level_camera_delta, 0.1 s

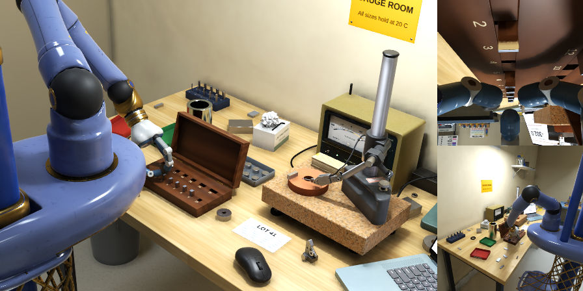R -113 889 1452, 51 71 -49, 86 -37 35, 17, tips 0 -16 133, 15 8 133, -14 8 133. Base. Camera 942, 2 48 87, 100 -3 0

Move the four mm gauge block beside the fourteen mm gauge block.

R492480505501500501502t500499500i501501500m499501500
